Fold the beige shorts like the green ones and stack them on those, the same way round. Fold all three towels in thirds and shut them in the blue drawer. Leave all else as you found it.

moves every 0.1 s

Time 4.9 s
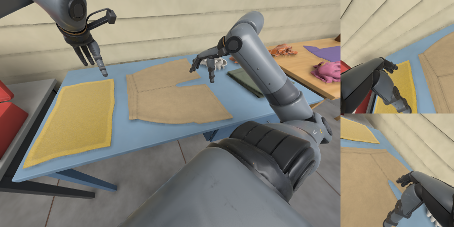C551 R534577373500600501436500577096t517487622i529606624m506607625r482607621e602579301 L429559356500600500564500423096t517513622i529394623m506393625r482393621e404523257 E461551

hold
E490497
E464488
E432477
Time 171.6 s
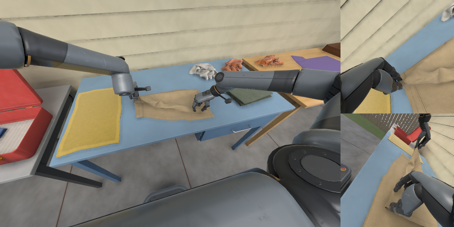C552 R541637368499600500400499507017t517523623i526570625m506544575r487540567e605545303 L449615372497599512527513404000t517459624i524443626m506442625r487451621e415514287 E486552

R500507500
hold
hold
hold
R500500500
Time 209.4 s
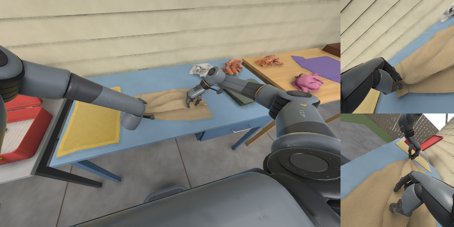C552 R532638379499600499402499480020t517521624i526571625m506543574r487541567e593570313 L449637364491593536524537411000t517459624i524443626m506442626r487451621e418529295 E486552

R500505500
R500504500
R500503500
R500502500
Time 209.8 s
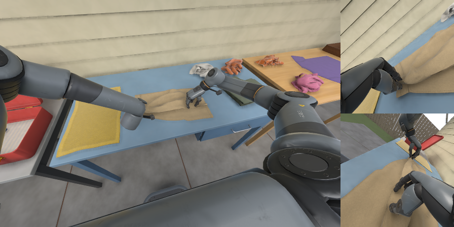C552 R532640380499600499402499480020t517521624i526571625m506543574r487541567e592571313 L449637364491593536524537411000t517459624i524443626m506442626r487451621e418529295 E486552

R500503499
Rt500501500
R500502500
R500503500
Ri500501499
hold
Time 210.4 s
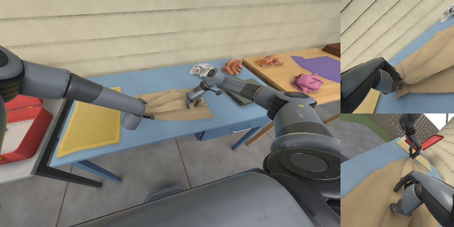C552 R532640380499600500402499481019t517521624i526571625m506543574r487541567e592571313 L449637364491593536524537411000t517459624i524443626m506442626r487451621e418529295 E486552

Rt500501499
R500502500
R500502500500500501500
Rt500504500i500498500
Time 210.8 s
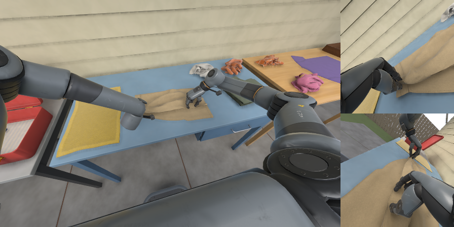C552 R532640380498600500402498481020t517521623i526572624m506543574r487541567e592571313 L449637364491593536524537411000t517459624i524443626m506442626r487451621e418530295 E486552

Rt500510499i499492499m500500498r500500498
Rt501516497i499486497m500500497r500500497
Rt501516497i499487497m500500497
Rt501508499i500494499m500500497r500500497
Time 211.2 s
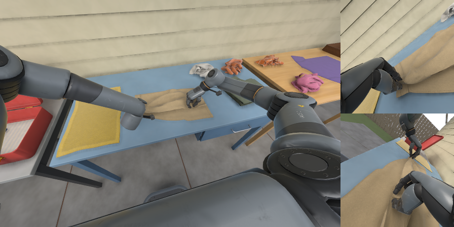C552 R532641380498600500402498481001t517535621i525560622m506544571r487541564e592572313 L449637364491593536524537411000t517459624i524443626m506442626r487451621e418529295 E486552

Rt500501501i500501501m500500497r500500497
Rt500499501i500502501m500500497
Rt500499501m500500497r500500497
Rt500504499i500496499r500501498
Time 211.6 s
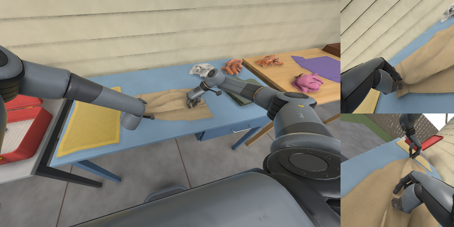C552 R532641380498600500402498481002t517534622i525561623m506544568r487541560e592572313 L449637364491593536524537411000t517459624i524443626m506442626r487451621e418529295 E486552

R500502500t501513496i499487496
Rt502522491i498479491m500501499r500501499
Rt502522491i498479491m500501498r500501498
Rt503519492
R500501500m500500497r500501498
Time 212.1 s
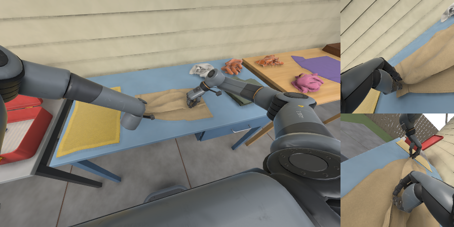C552 R532641380498600500402498481000t517540621i524555622m506545566r487542558e592572313 L449637364491593536524537411000t517459624i524443626m506442626r487451621e418529295 E486552

R500502500t503519492i498482491
Rt503520492i498481491
hold
Ri498480491m500501500
Rt503520491i498479490
Rt503521491
hold
hold
Rt503522490i498479489
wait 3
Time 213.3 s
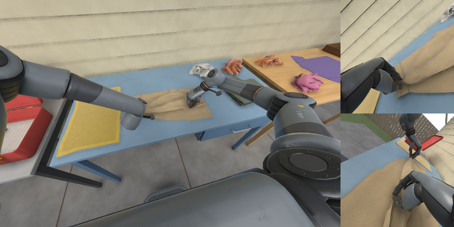C552 R532641380498600500402498481000t516541621i524555623m506545564r486543557e592572313 L449637364491593536524537411000t517459624i524443626m506442626r487451621e418529295 E486552

hold
hold
hold
R500502500
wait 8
R500499499
R500496499
R500492498
R500488496
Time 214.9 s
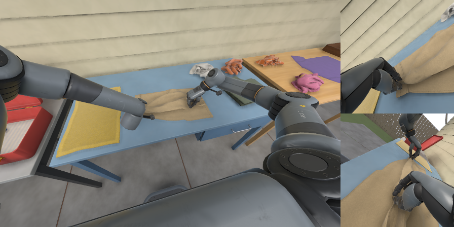C552 R532639379498600499402498481000t514542621i524555623m506545564r486543557e593571312 L449637364491593536524537411000t517459624i524443626m506442626r487451621e418529295 E486552

R501489492i498479489
R502493488
R503497487
R502498487
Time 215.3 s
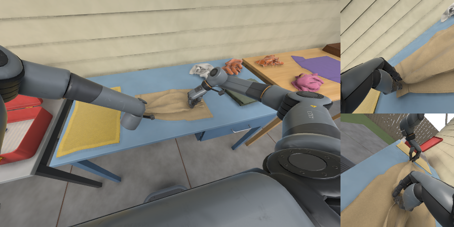C552 R533636375498600500402498481000t512544620i524551621m506545564r486543557e597568310 L449637364491593536524537411000t517459624i524443626m506442626r487451621e418529295 E486552

R502499486
R503499487i499484491
R502500489t508518492
R501500492i499485492
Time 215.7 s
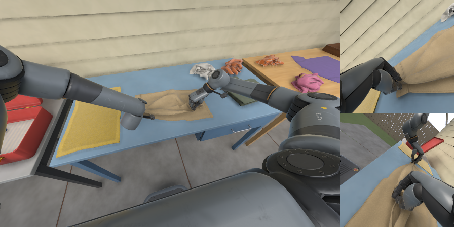C552 R534636369498600500402498481000t511546619i524548620m506545564r486543557e601566307 L449637364491593536524537411000t517459624i524443626m506442626r487451621e418529295 E486552

R501500496
hold
hold
Rt509516493i499485492
R500499499
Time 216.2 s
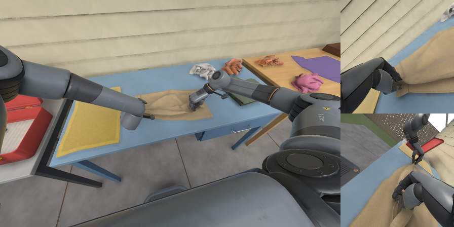C552 R534636368498600500402498481000t511548619i524547620m506545564r486543557e602566306 L449637364491593536524537411000t517459624i524443626m506442626r487451621e418529295 E486552

R500495500
R500490501t509517493i499485491
R500484502i499484491
R501481503t509517492
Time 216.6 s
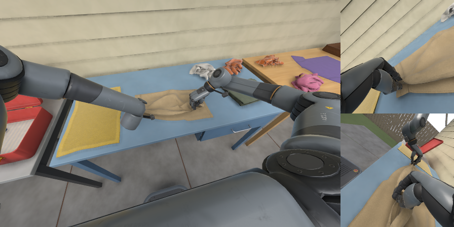C552 R534632368498600500402498481000t511549619i524547621m506546564r486543557e602564306 L449637364491593536524537411000t517459624i524443626m506442626r487451621e418529295 E486552

R501479504
R501479504500501500500t509517492i499483490
R500479505
R499479506500501500500
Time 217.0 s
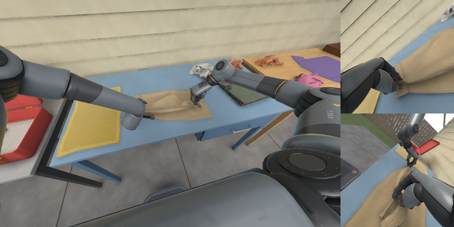C552 R535623370498600500402498481000t511549620i524547621m506546564r486543557e603561306 L449637364491593536524537411000t517459624i524443626m506442626r487451621e418529295 E486552

R499479506500502500500
R499480506
R499484505500501500500
R499489505
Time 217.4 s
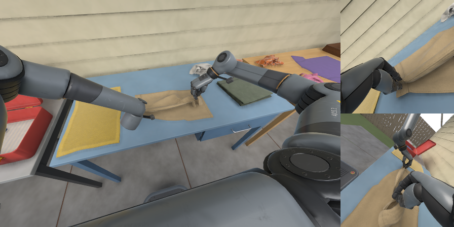C552 R534615373498600500401498483000t511549620i524547621m506546564r486543557e602558307 L449637364491593536524537411000t517459624i524443626m506442626r487451621e418529295 E486552

R500494502
hold
hold
R500500500
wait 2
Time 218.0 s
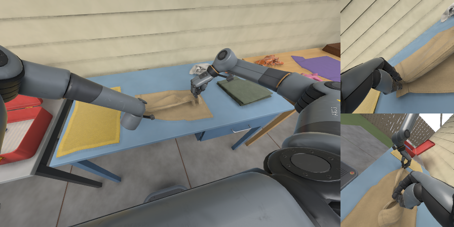C552 R534613374498600500401498484000t511549620i524547621m506546564r486543557e602558307 L449637364491593536524537411000t517459624i524443626m506442626r487451621e418529295 E486552

hold
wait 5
R500504500
R499509501
R497514501
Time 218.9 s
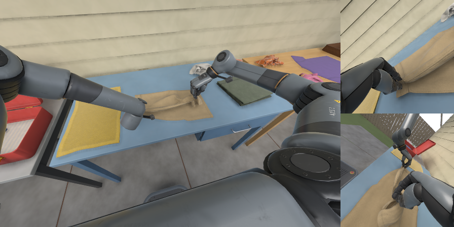C552 R534616374498600500401498484000t511549620i524547621m506546564r486543557e601559308 L449637364491593536524537411000t517459624i524443626m506442626r487451621e418529295 E486552

R495517502
R492518502
R490517502
R488516502
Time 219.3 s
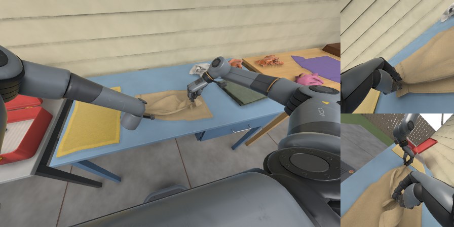C552 R530624375498600500401498484000t511549619i524547621m506546564r486543557e599563310 L449637364491593536524537411000t517459624i524443626m506442626r487451621e418529295 E486552

R487515501500501499500
R486514501
R486513501
R485513501
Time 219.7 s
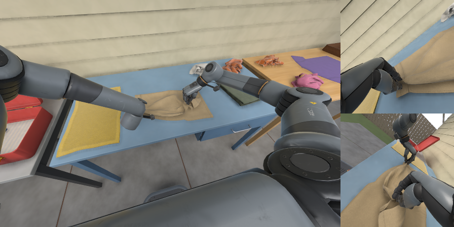C552 R524630376499600499401499484000t511549619i524547621m506546564r486543557e595566312 L449637364491593536524537411000t517459624i524443626m506442626r487451621e418529295 E486552

R484513501
R484513501
R485511501
R487508500
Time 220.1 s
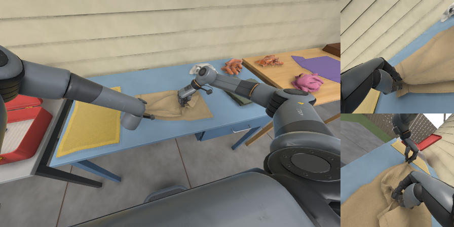C552 R517635376499600499401499484000t511549619i524547621m506546564r486543557e591570315 L449637364491593536524537411000t517459624i524443626m506442626r487451621e418529295 E486552

R490505500
hold
R498501500
hold
R500500499
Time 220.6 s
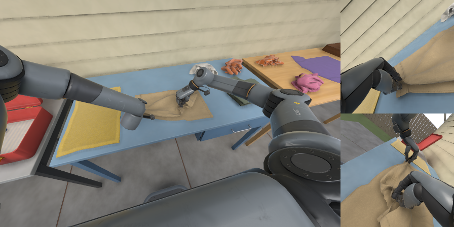C552 R515636376499600500401499484000t511549619i524547621m506546564r486543557e589571316 L449637364491593536524537411000t517459624i524443626m506442626r487451621e418529295 E486552

hold
hold
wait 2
R502495500
R506489499
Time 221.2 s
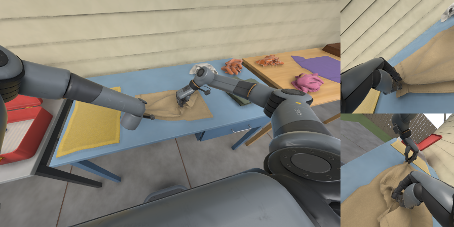C552 R516635376499600500401499484000t511549619i524547621m506546564r486543557e590570315 L449637364491593536524537411000t517459624i524443626m506442626r487451621e418529295 E486552

R509482496
R512478494
R514477493
R515479492
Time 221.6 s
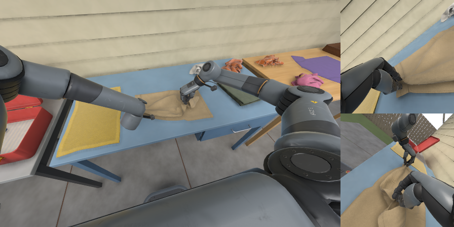C552 R521626373499600500401499484000t511549619i524547621m506546564r486543557e595565313 L449637364491593536524537411000t517459624i524443626m506442626r487451621e418529295 E486552

R515480491
R516480490
R517482487
R517486484
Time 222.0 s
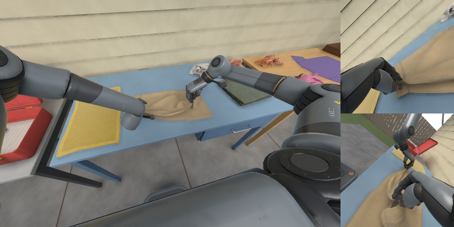C552 R529618368499600500401499485000t511549619i524547621m506546564r486543557e602560307 L449637364491593536524537411000t517459624i524443626m506442626r487451621e418529295 E486552

R515491481
R513498479
R510502482
R507503487
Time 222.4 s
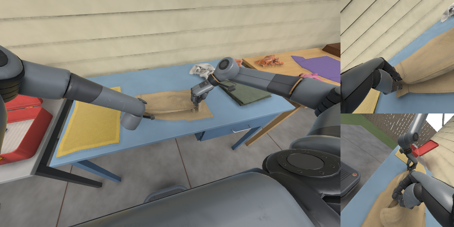C552 R534617360499600500401499484000t511549619i524547621m506546564r486543557e608555300 L449637364491593536524537411000t517459624i524443626m506442626r487451621e418529295 E486552

R503502493
hold
hold
hold
hold
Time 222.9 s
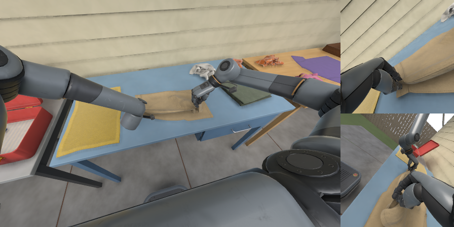C552 R534618359499600500401499484000t511549619i524547621m506546564r486543557e609554299 L449637364491593536524537411000t517459624i524443626m506442626r487451621e418529295 E486552

hold
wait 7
R497506499 L500500500
R493513498 L500501500501500501500
R487520497 L501502500502500501500
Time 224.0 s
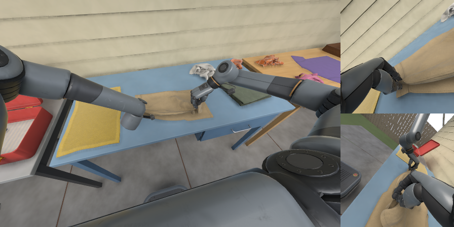C552 R533620359499600499401499484000t511549619i524547621m506546564r486543557e608556300 L449637364490592537524538411000t517459624i524443626m506442626r487451621e418530295 E486552

R482524497500500499500 L501502499502500500500
R478525495 L501502498502500500500
R476523495501500499500 L500502499503500501500
R475521494 L500503498
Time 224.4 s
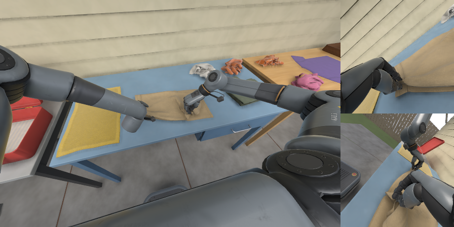C552 R524631357500600499401500484000t511549619i524547621m506546564r486543557e605562304 L450638364490591540524541412000t517459624i524442626m506442626r487451621e418531296 E486552

R475518494 L500503498502500501500
R478513495 L501502498502500500500
R484509496
R491505498 L500500499501500500500
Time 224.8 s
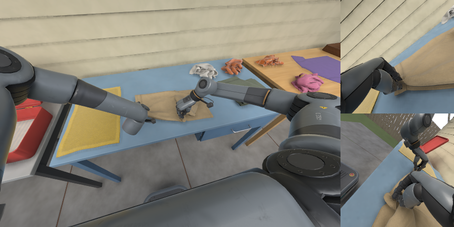C552 R515637355500600500401500484000t511549619i524547621m506546564r486543557e601567307 L450639363489590542524543413000t516459624i524442626m506442626r487451621e419533296 E486552

hold
hold
hold
hold
R500499500t507513494i499487492m500499500 L501500497501500501500t504474488i499518492m500509495r500498500
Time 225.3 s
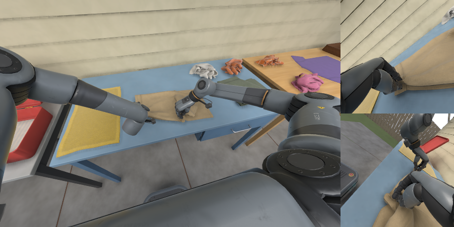C552 R514638355500600500401500484000t511549619i524547621m506546564r486543557e600567307 L450639363489590543524544413000t516459624i524442626m506442626r487451621e419533296 E486552

Rt503496500i500503499m500498503r500498504 L502499493502500501500t502493496i500504497m500499498r499493500
R500497499t506478504i502521503m500498508r500497507 L502498489502500500500t500515499i501489499m500490498r498475502
R499495499t505471505i502526504m500499510r500499506 L503497487502500500500t500523500i502483499m500489499r498473501
R499493498t506467504i503529504m500499507r500500506 L503496486t500526500i502482499m500485499r498481500
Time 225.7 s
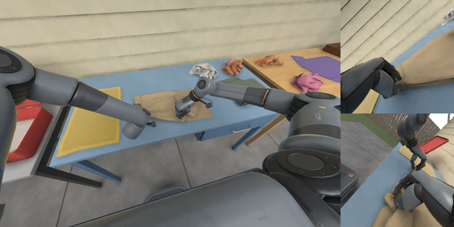C552 R514636355500600500401500484003t515533622i525563624m506543571r487540563e600566307 L451638359488589545523546415018t517469623i525434625m506434624r485431623e419533296 E486552

R499491497500501500500t503483501i501513501m500500504r500500504 L503494487t500514500i501490499m500491500r499494498
R498489496500504500500t501494500i500504500 L502492489498501500500t500504500i500497500
R497487496500506500500i500498500m500501501 L501491491496502499500m500499501
R497486494500507500500t500502500 L499490493496502499500i500501501
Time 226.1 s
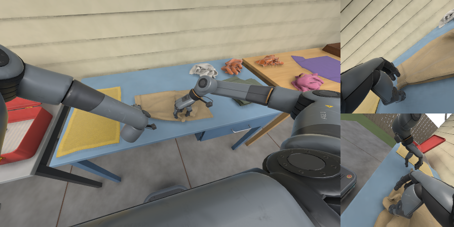C552 R513632353500600500401500490026t517517624i526575625m506543575r487540567e602563306 L452635354490590543522544413041t517482623i526424625m506425624r485425621e418529295 E486552

R497486494500507500500 L498490493496502499500i500501500
R497487493500506500500t500501500 L498489495496502499500
R497487493500505500500 L498490495496502500500
R497487493500505500500 L498490496497502500500
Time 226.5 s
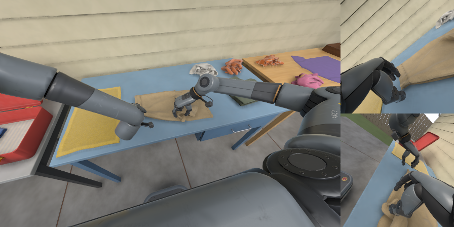C552 R512626350500600500400500499024t517519623i526574625m506544575r487540567e605559304 L451631352492592538520539410040t517482624i526425625m506425625r485425621e415522291 E486552

R497487493500505500500 L497490497497502499500
R496488493500505500500 L496490498497502499500
R496488493500504500500 L496491498498502499500
R497490494500503500500 L497492499498501500500
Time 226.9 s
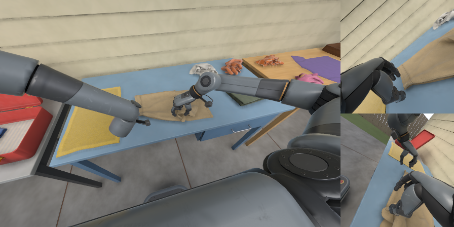C552 R510621347500600500400500506024t517519623i526574625m506544575r487540567e606555303 L450627350494593535518535408040t517482624i526425625m506425625r485425621e412517288 E486552

R498493496500502500500 L498494500
L500497500499501500500
R500499499
L499500500
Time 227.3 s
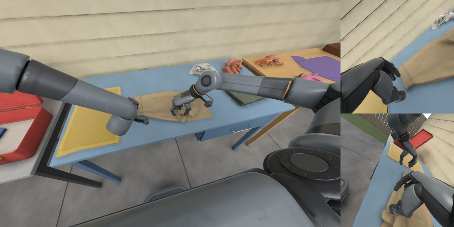C552 R510619346500600500400500508024t517519623i526574625m506544575r487540567e607554302 L450625350494594533517534407040t517482624i526425625m506425625r485425621e412516286 E486552

R500500500
B501500500
B509500500
B523500500
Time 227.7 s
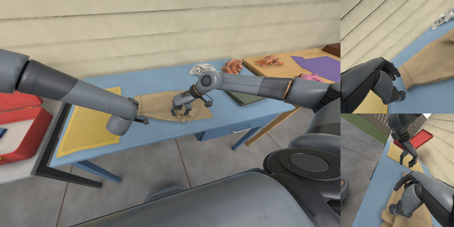C552 R510619346500600501400500508024t517519623i526574625m506544575r487540567e606554303 L449625351494594534517534408040t517482624i526425625m506425625r485425621e412516287 E486552

R500501503499501500500 B537500501
B547500502
B553500502
R499501501 B553500502
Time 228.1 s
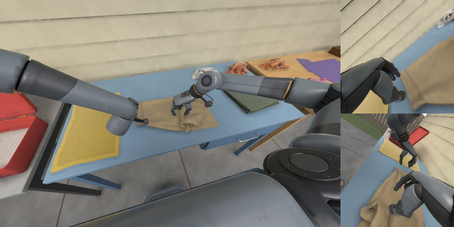C552 R510619346500600500400500509024t517519623i526574625m506544575r487540567e607553302 L450625350494594533517534407040t517482624i526425625m506425625r485425621e412516286 E486552

B546500502
B533500501
B517500500
hold
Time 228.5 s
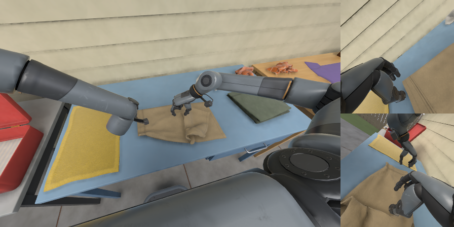C552 R510619345500600499400500509024t517519623i526574625m506544575r487540567e607554300 L450626350494594533517533407040t517482624i526425625m506425625r485425621e412515285 E486552

hold
hold
hold
hold
